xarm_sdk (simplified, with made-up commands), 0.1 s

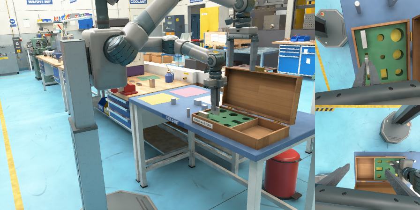R 535 -487 370, 0 0 -100, 0 100 0, 128. L 555 -277 116, 1 0 -100, 99 15 1, 12. Base. Camera -264 -1387 566, 38 88 -30, 91 -41 -5
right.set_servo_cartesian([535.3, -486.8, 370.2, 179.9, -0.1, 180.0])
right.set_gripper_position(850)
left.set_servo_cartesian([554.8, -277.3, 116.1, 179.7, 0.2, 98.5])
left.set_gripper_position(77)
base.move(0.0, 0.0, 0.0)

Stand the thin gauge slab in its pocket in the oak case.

right.set_servo_cartesian([535.8, -485.6, 370.4, 180.0, 0.0, 180.0])
left.set_servo_cartesian([554.8, -278.5, 93.0, 179.6, 0.5, 98.6])
left.set_gripper_position(0)
